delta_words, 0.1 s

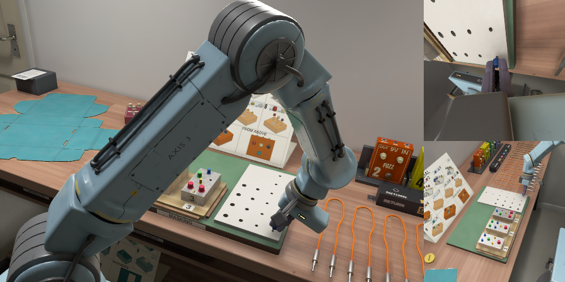R 178 524 610, -35 92 16, 85 39 -36, 7. Base. Camera 1441, 3 47 88, 100 -6 0

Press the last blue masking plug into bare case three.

R right 0 tipaway 0 close 7 B500500500
